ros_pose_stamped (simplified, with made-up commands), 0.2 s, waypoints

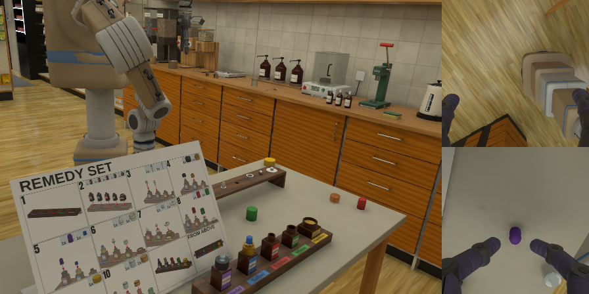R 146 -398 53, 1 0 -100, -74 67 -1, 33, tips 0 -25 146, 0 25 147. L 344 323 418, 0 0 -100, 0 -100 0, 126, tips 0 75 146, 0 -74 147. Base. Camera 114 -1337 547, 24 91 -33, 97 -23 6
right_pose: {position: {x: 0.1455, y: -0.3983, z: 0.0529}, orientation: {x: -0.404, y: 0.915, z: -0.003, w: 0.002}}
right_gripper: {position: 0.0334}
right_thumb: {thumb_x: 0.0000, thumb_y: -0.0253, thumb_z: 0.1461}
right_index: {index_x: 0.0000, index_y: 0.0247, index_z: 0.1466}
left_pose: {position: {x: 0.3444, y: 0.3228, z: 0.4176}, orientation: {x: -1.000, y: -0.001, z: 0.001, w: 0.000}}
left_gripper: {position: 0.1261}
left_thumb: {thumb_x: 0.0000, thumb_y: 0.0745, thumb_z: 0.1460}
left_index: {index_x: 0.0000, index_y: -0.0741, index_z: 0.1465}
base: {forward: 0.0000, left: 0.0000, turn_left: 0.000}

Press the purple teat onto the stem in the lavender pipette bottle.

right_pose: {position: {x: 0.1469, y: -0.3963, z: 0.0431}, orientation: {x: -0.404, y: 0.915, z: -0.003, w: 0.002}}
right_gripper: {position: 0.0265}
right_thumb: {thumb_x: 0.0000, thumb_y: -0.0213, thumb_z: 0.1451}
right_index: {index_x: 0.0000, index_y: 0.0187, index_z: 0.1451}
left_pose: {position: {x: 0.3441, y: 0.3225, z: 0.4178}, orientation: {x: -1.000, y: -0.001, z: 0.001, w: 0.000}}
base: {forward: -0.0005, left: 0.0003, turn_left: -0.001}
